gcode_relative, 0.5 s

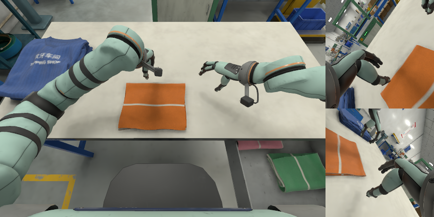R 461 -166 917, 21 21 -95, 70 65 30, 66, tips 12 1 105, 18 79 106, 4 79 106. L 500 51 925, 5 0 -100, -97 22 -5, 39, tips 13 -13 105, 18 -65 105, 4 -65 105. Base. Head 0 53. Camera 158 -1 1298, 45 0 -89, 0 -100 0

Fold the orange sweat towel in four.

T1 G91 G1 X-14.8 Y8.2 Z-14.1 A3.3 B-3.5 C16.0 S79.0
T1 M100 (thumb) 0.0 -1.8 0.0
T1 M100 (index) 0.0 2.2 -0.3
T1 M100 (middle) 0.0 1.7 0.1
T2 G91 G1 X9.1 Y-57.0 Z-19.7 A3.0 B13.2 C-4.5 S39.4
